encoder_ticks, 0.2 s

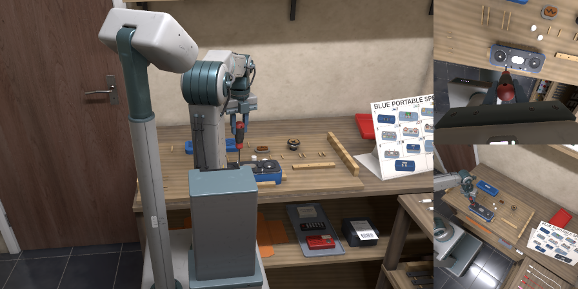R joints 26 -10 4 116 1 74 143, 356 -113 256, -1 0 -100, 26 -97 -1, 31. Torso joints 412. Base. Camera -734 58 820, 87 -7 -49, -10 -99 -2
2340,1939,2095,3371,2056,2891,3680,31,412,0,0,2048

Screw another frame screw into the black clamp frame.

2339,1936,2095,3363,2056,2902,3672,0,412,0,0,2048
